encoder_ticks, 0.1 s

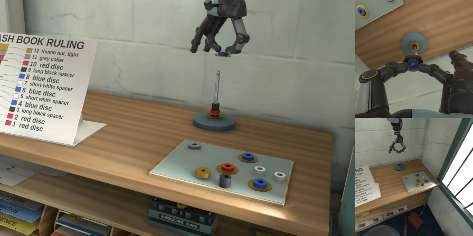R joints 35 55 24 64 -19 65 -95, 849 -323 240, 1 4 -100, 13 99 4, 22, tips 0 -25 158, 30 95 176, 0 20 160, -30 95 176. Torso joints 660. Base. Camera -73 -927 385, 73 61 -32, 65 -76 5
2449,2675,2326,2775,1831,2791,967,22,0,-25,158,30,95,176,0,20,160,-30,95,176,660,0,0,2048

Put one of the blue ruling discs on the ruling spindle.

2434,2690,2324,2751,1830,2798,974,7,0,-19,156,30,95,176,0,12,156,-30,95,176,660,0,0,2048
